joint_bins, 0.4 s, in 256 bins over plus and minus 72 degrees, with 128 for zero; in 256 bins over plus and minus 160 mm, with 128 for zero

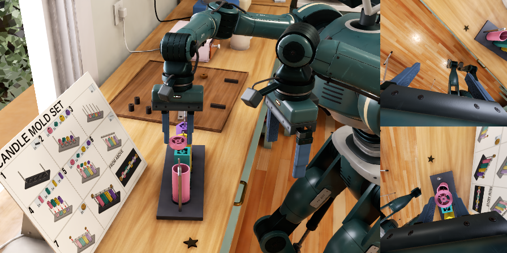R joints 104 -5 -92 54 -74 87 -14, 527 95 189, 4 16 -99, 96 -29 0, 41. L joints 149 63 -124 105 -61 104 -143, 381 336 284, 0 0 -100, 0 -100 0, 110. Torso joints 369. Base. Camera 733 1017 786, -21 -83 -51, -97 24 0

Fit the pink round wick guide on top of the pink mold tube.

125 127 126 129 126 125 129 67 128 128 128 128 128 128 128 255 128 128 128 128
